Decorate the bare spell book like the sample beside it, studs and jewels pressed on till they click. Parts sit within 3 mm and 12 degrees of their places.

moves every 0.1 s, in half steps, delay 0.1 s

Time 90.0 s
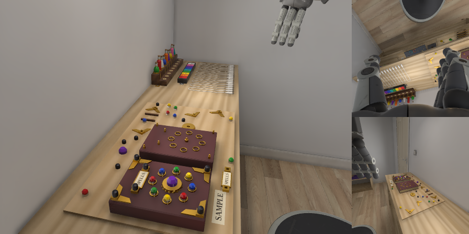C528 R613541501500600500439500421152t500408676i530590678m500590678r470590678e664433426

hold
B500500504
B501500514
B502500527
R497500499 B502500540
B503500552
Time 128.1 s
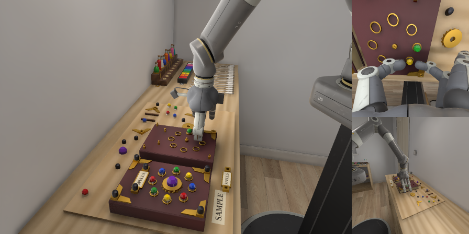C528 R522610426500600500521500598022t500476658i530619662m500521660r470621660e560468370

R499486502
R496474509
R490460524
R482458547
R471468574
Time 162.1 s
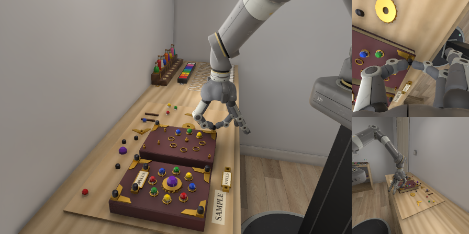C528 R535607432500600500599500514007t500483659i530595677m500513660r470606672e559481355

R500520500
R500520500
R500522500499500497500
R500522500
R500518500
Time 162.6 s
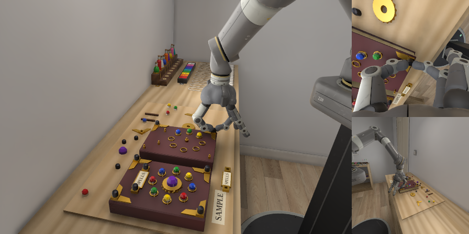C528 R535610432500600500599500514008t500484657i530595677m500515659r470606672e557483355

R500506500
R500494500
R500492500
hold
R500494500
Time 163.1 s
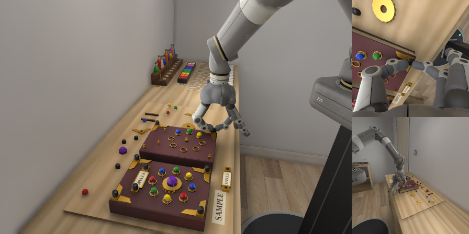C528 R535609432501600500599499514007t500484658i530595677m500514660r470606672e558482355

hold
Rt500516490m500475483r500502499
R500496500t500506497m500490495r500501500
R500498500t500499500m500501500
Rt500497500m500502500
R500496500t500496500m500504500
R499492504500502500500t500495500m500505500
R497484512500504500500t500493499i500515492m500507499r500508494
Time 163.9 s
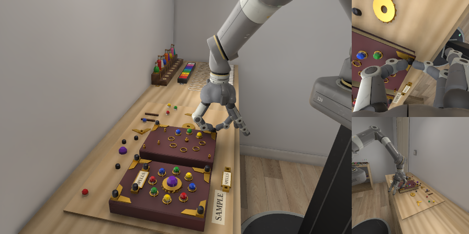C528 R535608432501600500599499514010t500482659i530595677m500515661r470605672e558482355

R494478532500510500500t500495499i500519489r500507495
R488478551500518500500i500519489r500514490
R483484571500524500500i500516489r500512491
R480490584500528500500i500512491
R479498593500530500500i500508493
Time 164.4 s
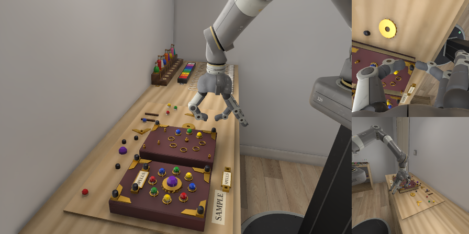C528 R533604440501600500600499503023t500476658i530614666m500522660r470612668e554482362

R477504596500532500500r500505496
R478510594500532500500r500505496e453544570
R479516593501530503500i500504496r500505496e458548569
R480522584501528503500r500505495
R481528574502524501500r500505496
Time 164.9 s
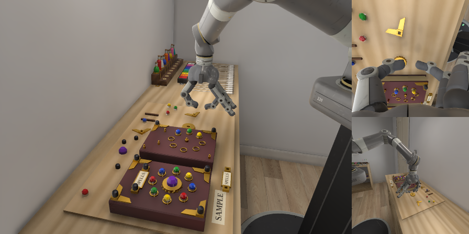C528 R526605469501600499596499471024t500475658i530621660m500522660r470620661e541492382

R485532559502518501500i500503497
R490532541501514503500
R496526522501508503500r500504496
R499520508i500503497
R499512502
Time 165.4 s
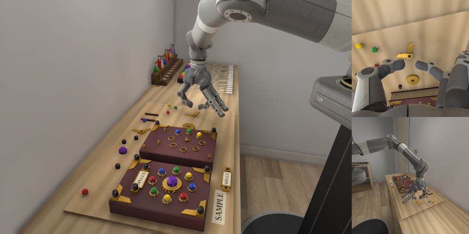C528 R523613483500600499590499456024t500475658i530620661m500522660r470622659e535503394

Ri500503497r500504496
Ri500503497
Ri500503497
Ri500503497
Ri500503497
R500502500
R500506500
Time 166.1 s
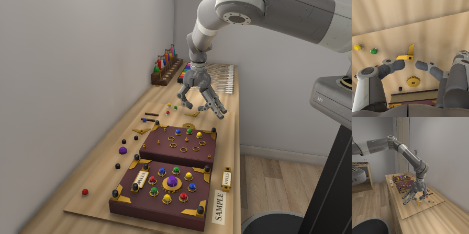C528 R523615483500600500590500456024t500475658i530617664m500522660r470621660e535504395

R500514500
R500522500i500506495
R500528500
R500524500
R502514501i500505496
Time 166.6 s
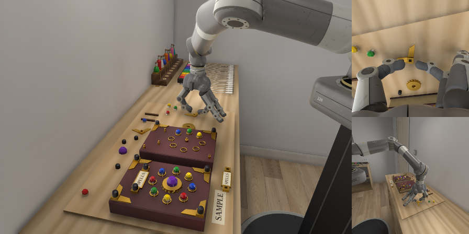C528 R523619483500600499590500456024t500475658i530617664m500522660r470621660e534507395

R502506501i500505496
Ri500505496
Ri500504496
Ri500503497
Rt500504500m500496500r500503497
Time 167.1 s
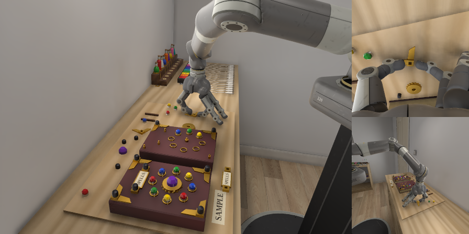C528 R523621483500600500590500456024t500475658i530623659m500522660r470621660e534508396

Rt500505500m500495500
Rt500505500m500495500
Rt500504500m500495500r500504496
Rt500503500m500495500
Rt500503500m500495500
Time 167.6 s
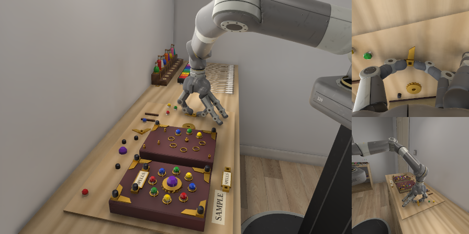C528 R523621483500600500590500456014t500480658i530624657m500517660r470620661e534508396

Rt500499499m500499499
Rt500502498i500497502m500495497r500503497
R500498500i500494505r500501499
R499488497t500503499i500494505m500495498r500500499
R499476491503500499500t500504498i500495504m500495498r500500499
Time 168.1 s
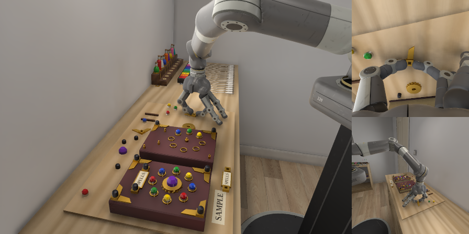C528 R523621483500600500590500456011t500480658i530621660m500515660r470618663e534508396

R501460475503498499500i500494505m500494498r500500499
R503450454500496500500t500505498i500493505m500493497r500501499
R504448429500494500500t500506497i500493505m500492496r500502499
R504452407500492500500i500493505m500491496r500502498e533460412
R503462394498492499500t500507496i500494504m500490495r500501499
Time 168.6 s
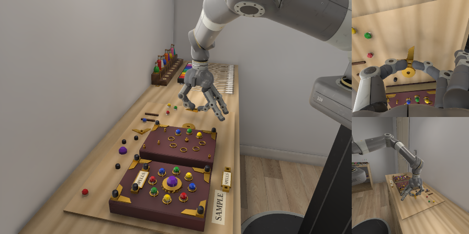C528 R523609471500600501591501459010t500481658i530612667m500514660r470614666e538498385

R505470390499492497500i500494504
R507478391499490497500t500508496i500495503m500488494r500494504
R507482389498490499500i500495502
R506486386500492500500t500509495i500496502m500487493r500493504
R505490388501492498500i500495502m500486493r500494504
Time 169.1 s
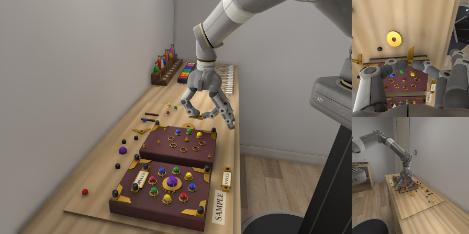C528 R525602440499600501594501467010t500481658i530603672m500514660r470609669e552489358

R504494386498490499500t500510495i500495502m500485492r500494504
R505498388498490499500i500495503r500493504
R505502395498492499500t500510494i500496502r500496502
R505506401498492499500
R504510420498494499500i500497501r500497501
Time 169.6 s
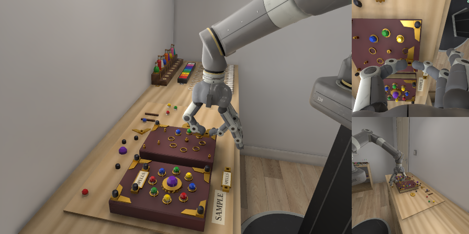C528 R527601409500600501597501475010t500481659i530597675m500514661r470601674e572487336

R503512439498496499500
R503512460498496499500r500496502e522514476
R500512478r500496502e510512485
R499508491
R501504498
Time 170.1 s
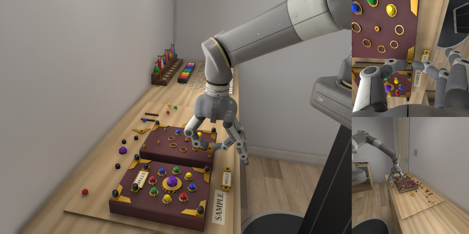C528 R527604397500600501598500478010t500481659i530595676m500514661r470597676e581490327

hold
R500502500
hold
R499502502
hold
hold
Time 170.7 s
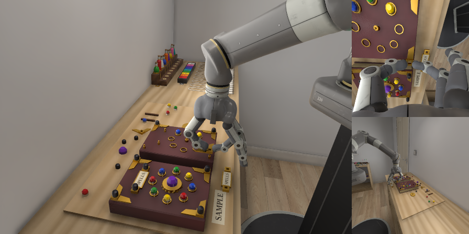C528 R527605397500600500598500478010t500481659i530595676m500514661r470595677e581490327

hold
R502504501
R504510501
R501514503
R499516502
R500518500
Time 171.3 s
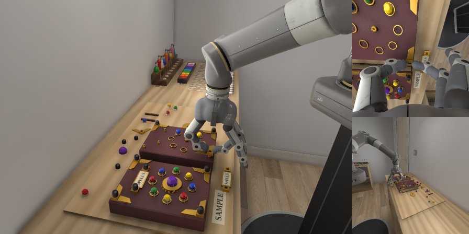C528 R528607397500600500598500478010t500481659i530595676m500514661r470595677e580491327

R500518500
R500514500
R502510501
hold
R500502500
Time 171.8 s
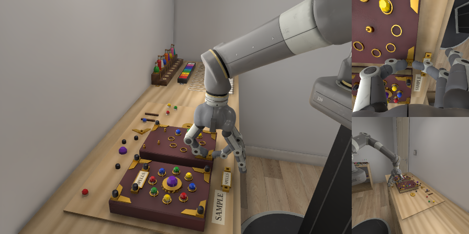C528 R528611397500600500598500478010t500481659i530595676m500514661r470595677e578494327

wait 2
Rt500505497m500492496
R500500500t500501500m500499500
R500498500t500498500m500501500
R500496500t500497500m500503500
R499486504t500495500m500505500
R497474512t500490500i500513493m500512500r500513493
R494462532t500484501i500517491m500519500r500517491
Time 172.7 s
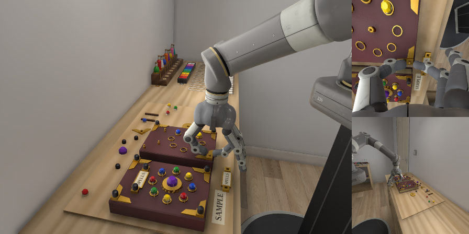C528 R527609398500600500598500478017t500478659i530595676m500518661r470595676e579493327

R489454556i500521487m500516500r500517490
R481456585i500517488r500515489
R478464605i500513490r500511491
R478476616t500498499i500509494r500511491
R477488618t500500499
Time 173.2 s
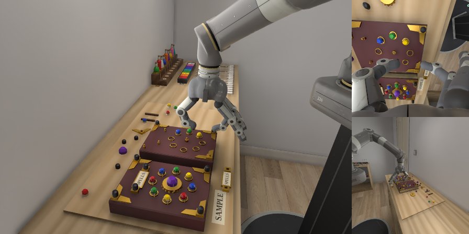C528 R524599415500600500598500478048t500463659i530619661m500535661r470617663e569486339

R477504618i500502498
R476516615r500502498
R477534607
R481550591
R488558564i500501500
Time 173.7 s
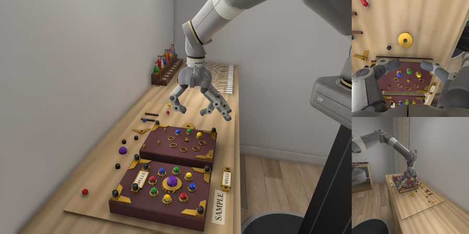C528 R517603450501600499598499478048t500463658i530624657m500535661r470624657e549489364

R492558538
R496544516e481538510
R499528504
R501514498
R501506498
